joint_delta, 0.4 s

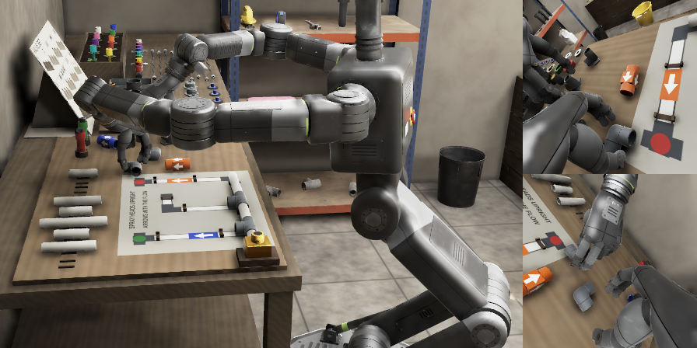R joints 102 21 -90 83 84 -57 19, 577 25 953, 0 0 -100, 69 72 0, 56, tips 15 11 125, 24 82 125, 6 83 126, -10 40 66, -22 39 59. L joints 94 27 -86 50 124 -89 -87, 583 167 902, 0 0 -100, 33 95 0, 46, tips 15 -17 124, 24 -79 126, 6 -77 125, -10 -40 66, -21 -39 60. Torso joints 227. Base. Camera -189 1686 1571, 25 -89 -38, -96 -28 2

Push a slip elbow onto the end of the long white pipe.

R543597474718413464728501t500499500i500500500m500500500r500500500l500500500 L485499501498494510492483t500492500i500511500m500510500r500500500l500500500 B500500500
